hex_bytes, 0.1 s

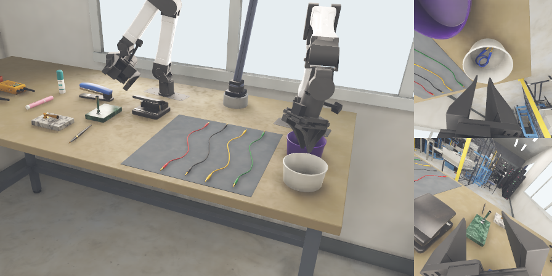R -310 453 1404, -14 13 -98, -77 -64 3, 75. L 286 488 910, -24 96 -16, 52 -2 -86, 23. Camera 1433, 1 46 89, 100 -3 0

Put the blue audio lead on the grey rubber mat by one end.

8008008008008008000007F483180D7C67FC846B17
